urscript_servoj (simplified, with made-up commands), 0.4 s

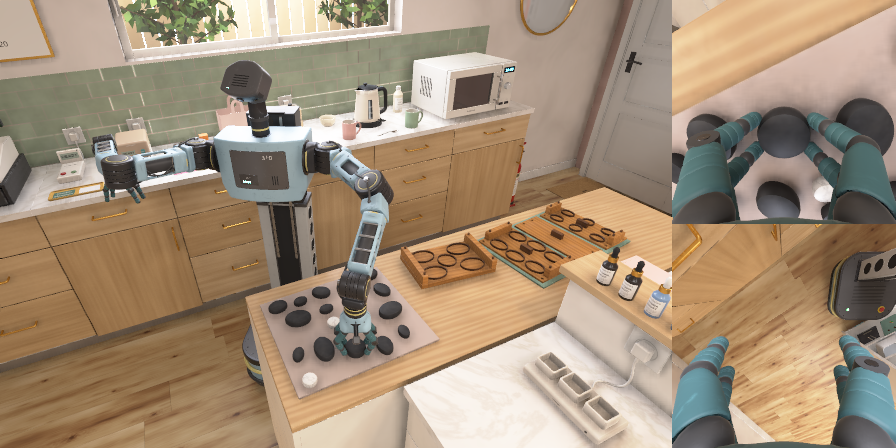R joints 98 27 84 116 82 89 -52, 78 -592 181, 0 0 -100, 0 100 0, 112, tips 19 -66 131, 19 66 131, -19 66 131, -19 -66 131. L joints 94 43 -124 59 -70 65 -71, 570 379 29, 0 0 -100, 14 -99 0, 46, tips 19 31 131, 19 -31 131, -19 -30 131, -19 30 131. Torso joints 681. Base. Camera 1317 476 916, -83 -15 -54, -15 99 -4
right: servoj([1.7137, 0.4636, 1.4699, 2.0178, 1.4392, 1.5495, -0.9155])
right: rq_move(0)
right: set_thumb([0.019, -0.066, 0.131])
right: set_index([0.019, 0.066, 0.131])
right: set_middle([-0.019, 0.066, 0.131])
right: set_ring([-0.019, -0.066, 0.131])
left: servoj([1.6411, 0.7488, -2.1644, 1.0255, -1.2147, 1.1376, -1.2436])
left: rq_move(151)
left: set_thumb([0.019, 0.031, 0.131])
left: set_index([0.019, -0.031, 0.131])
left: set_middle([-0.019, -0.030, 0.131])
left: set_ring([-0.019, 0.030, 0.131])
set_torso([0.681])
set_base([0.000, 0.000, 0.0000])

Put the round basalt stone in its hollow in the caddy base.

right: servoj([1.7141, 0.4651, 1.4701, 2.0173, 1.4394, 1.5494, -0.9166])
left: servoj([1.6831, 0.7718, -2.1650, 1.0664, -1.2253, 1.1643, -1.2272])
left: rq_move(191)
left: set_thumb([0.019, 0.015, 0.127])
left: set_index([0.019, -0.006, 0.124])
left: set_middle([-0.019, -0.006, 0.124])
left: set_ring([-0.019, 0.006, 0.124])
